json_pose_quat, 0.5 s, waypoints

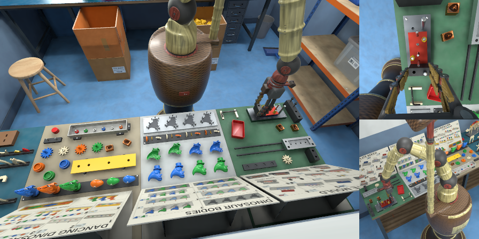R 367 380 73, -1 -1 -100, 100 -1 -1, 57. Base. Camera 877 -134 800, -56 10 -83, 14 99 2
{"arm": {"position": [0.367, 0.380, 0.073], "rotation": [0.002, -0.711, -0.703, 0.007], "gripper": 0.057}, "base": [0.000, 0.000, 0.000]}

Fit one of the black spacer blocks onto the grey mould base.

{"arm": {"position": [0.367, 0.380, 0.058], "rotation": [0.002, -0.711, -0.703, 0.006], "gripper": 0.068}}
